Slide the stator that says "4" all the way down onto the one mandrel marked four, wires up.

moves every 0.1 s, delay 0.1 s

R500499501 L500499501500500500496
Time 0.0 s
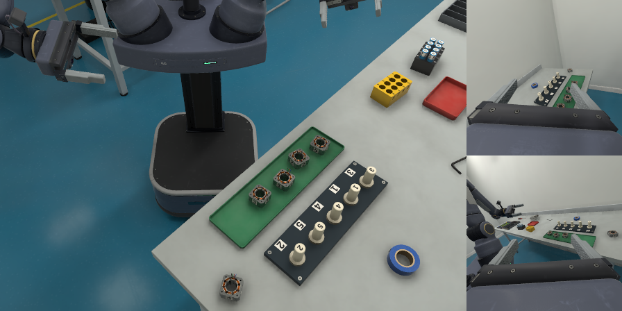C552 R440626416599514495492522403110e386563474 L572627449486512402408535517110e546550512

L500501497501500500500
L500503489502500501492
L499507477505499501500
L497512464508499502496
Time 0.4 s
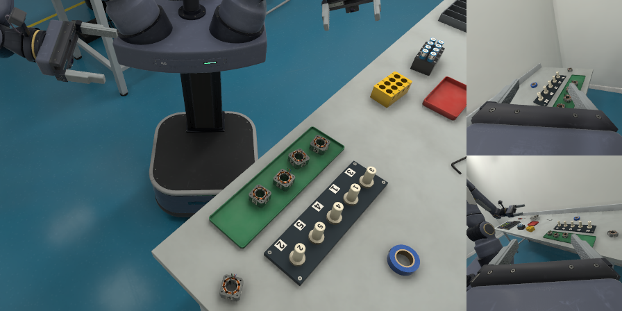C552 R440626416599514495492522403110e386563474 L572628444486516402407533518102e546550513

L495515455509499502500
L494517452510499503497
L491518452511499503500
L489517453511499502496
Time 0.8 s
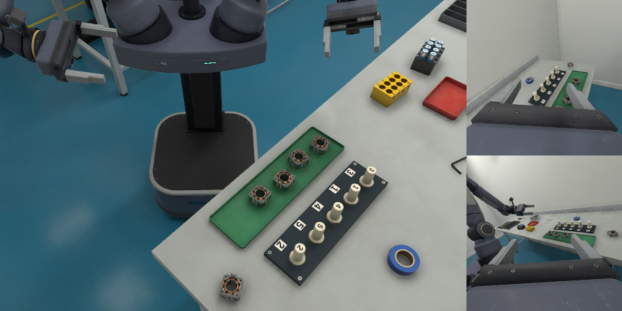C552 R440626416599514495492522403110e386563474 L570635425486527405406527521095e550551512

L486517453511499502500
L484518454510499503496
L482518455510499503500
L480518455511498502496
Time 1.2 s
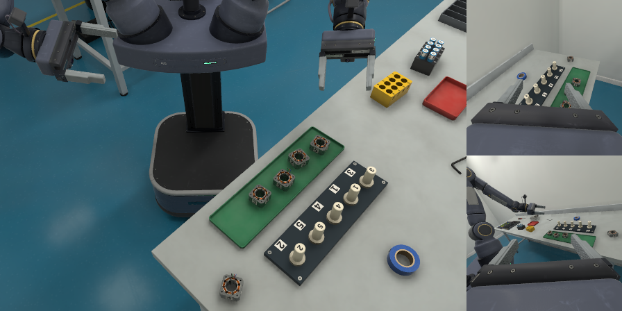C552 R440626416599514495492522403110e386563474 L563643404486541410405520524087e560556505

L478517456511498502500
L476518457511499503496
L474518458511499503500
L473518459510499502496
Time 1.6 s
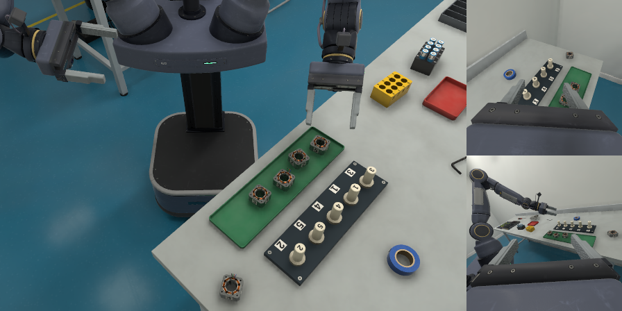C552 R440626416599514495492522403110e386562474 L553651384485555418404512525079e568563491

L471518460510500502500
L471519462510499502497
L470519463510499502500
L469518463510499503496
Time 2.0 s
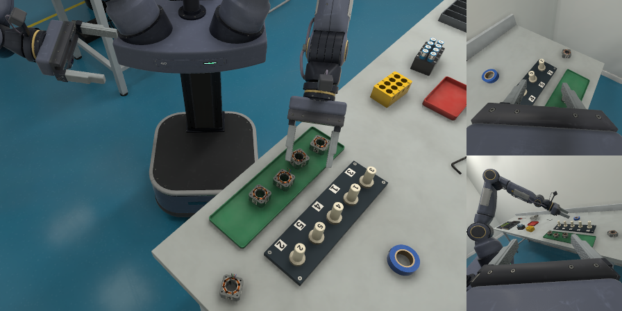C552 R440626416599514495492522403110e386562474 L540660367484567427403505525072e564570471

L468519463508499502500
L468519464504499501496e473522460
L466519464
L467519464499500499500
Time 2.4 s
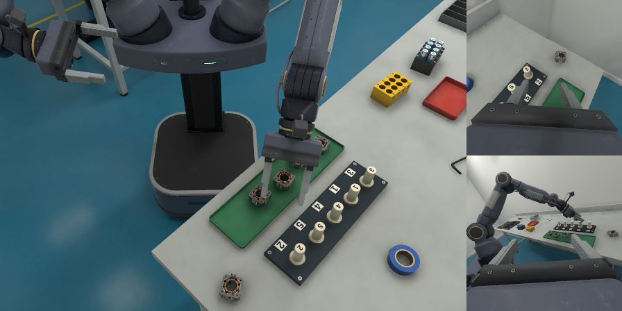C552 R440626416599514495492522403110e386562474 L526669350483574435403499525064e557580453

L468521464
L469522465
L471523467
L477521472
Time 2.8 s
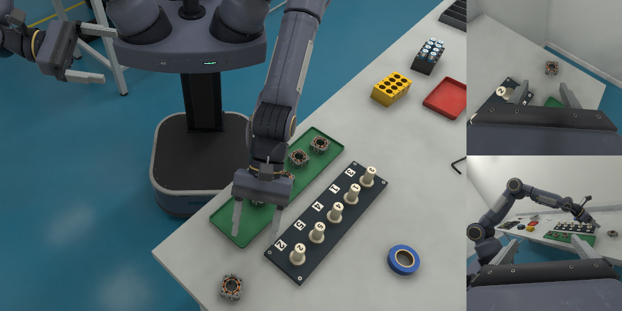C552 R440626416599514495492522403110e386562474 L510680332483574434403500525064e541598436

L485517479
L493512487
L498506493
hold
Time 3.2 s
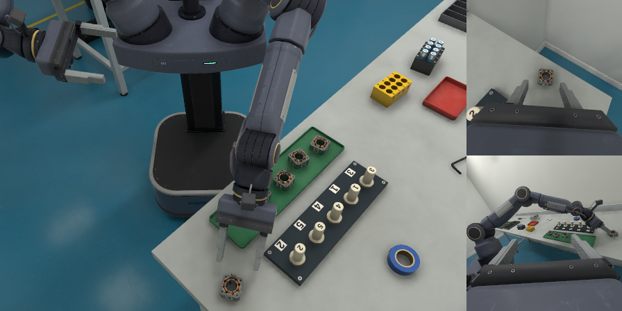C552 R440626416599514495492522403110e386562475 L506686326483573434403500525064e537607432

hold
hold
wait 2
L501498502
hold
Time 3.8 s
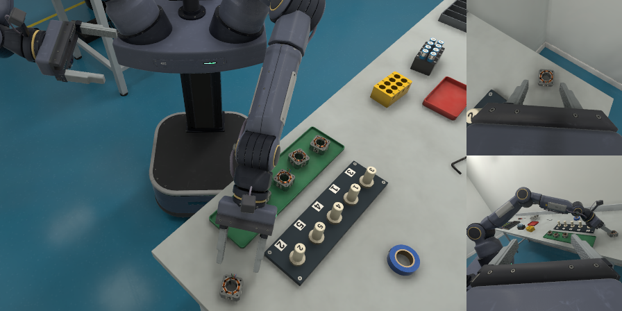C552 R440626416599514495492522403110e386562474 L506686325483573434403500525064e537608431

hold
hold
L498504498
L496508493
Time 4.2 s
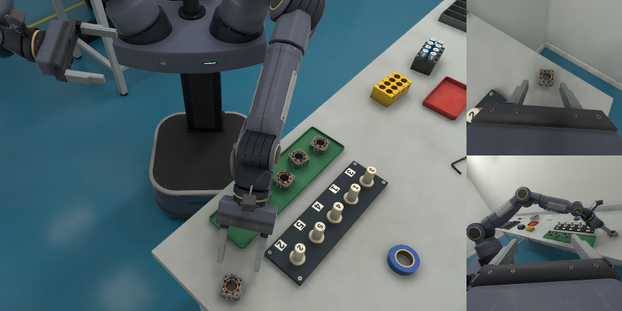C552 R440626416599514495492522403110e386562474 L506686325483573434403500525064e537607432

L494513488
L493516486
L494517487500500501500
L496514488500500501487
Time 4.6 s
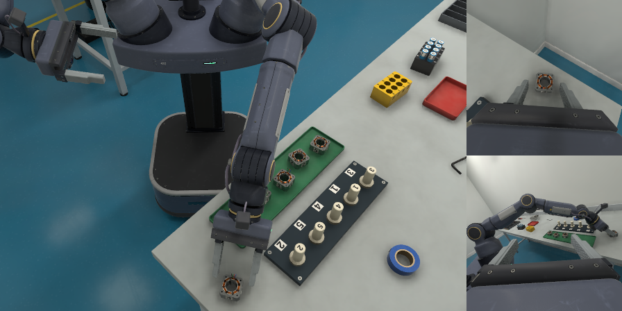C552 R440626416599514495492522403110e386562474 L503692320483573434403500525064e534617429

L499509492
L499505495
hold
L500500501
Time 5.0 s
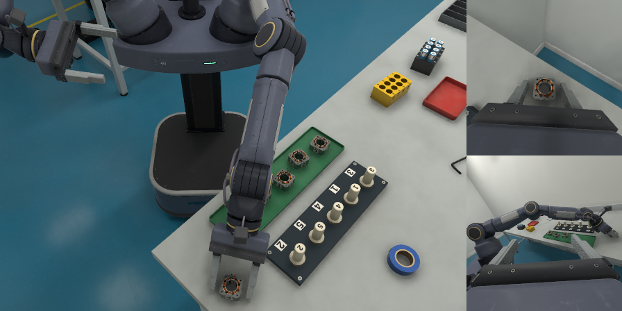C552 R440626416599514495492522403110e386562475 L502697316483573434403499525062e529628427

hold
L500499502499500500460
L500499502499500500460
L501499501500500500490
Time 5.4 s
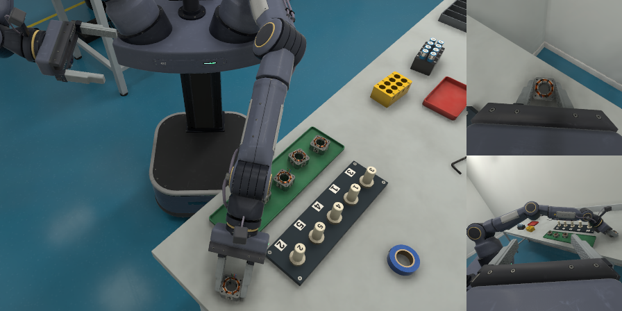C552 R440626416599514495492522403110e386562475 L502697316483573434403500525042e530628427

L501499501500500500490
L500499501500500500490
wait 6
L500499502
hold
L500499502
hold
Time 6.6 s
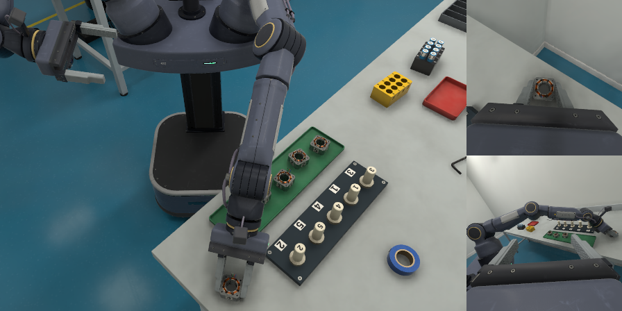C552 R440626416599514495492522403110e386562474 L502697316483573434403500525042e529628427

hold
L501492502
L503484504
L512472509500499500500
L521467515500497500500e518458508
